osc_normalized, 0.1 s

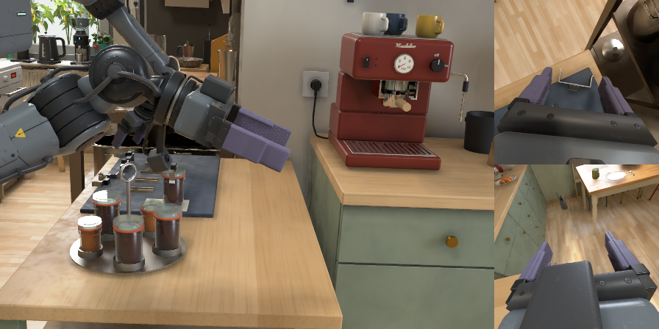R 526 -291 1134, 93 -9 -36, -10 -100 1, 94. L 128 784 862, -48 32 -82, 57 82 0, 80. Base. Camera 472 -960 1302, 2 96 -28, 100 -1 4

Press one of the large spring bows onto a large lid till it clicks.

[0.000, 0.000, 0.000, 0.000, 0.000, 0.000, -1.00, 0.000, 0.000, 0.000, 0.000, 0.000, 0.000, -0.71, 0.000, 0.000, 0.000]
